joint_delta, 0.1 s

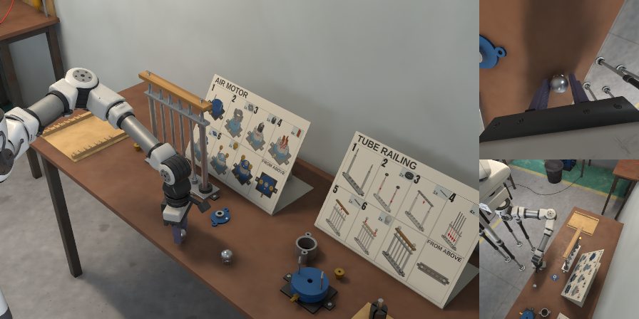R joints -27 91 112 114 98 69 -28, 620 -199 21, 0 0 -100, -87 -49 0, 38. Torso joints 666. Base. Camera -102 -1143 1117, 58 57 -58, 70 -72 0

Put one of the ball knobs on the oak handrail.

R500500500500500500500481
